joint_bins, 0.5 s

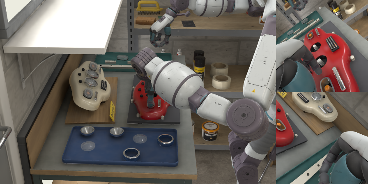R joints -9 50 11 125 54 -62 -6, 464 -390 119, 0 0 -100, 91 42 0, 0, tips 24 48 133, 28 65 135, 9 54 86. L joints 32 40 -36 114 70 -75 -47, 496 99 83, 1 -1 -100, -1 100 -1, 40, tips 21 -16 153, 22 -100 155, 9 -53 90. Torso joints 539. Base. Camera 451 1592 925, 6 -88 -48, -100 -6 -1

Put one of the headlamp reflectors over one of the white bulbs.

128 128 128 128 128 128 128 0 128 128 128 128 128 128 128 128 128 122 135 142 132 116 137 161 85 128 128 128 128 128 128 128 128 129 128 128 128 128
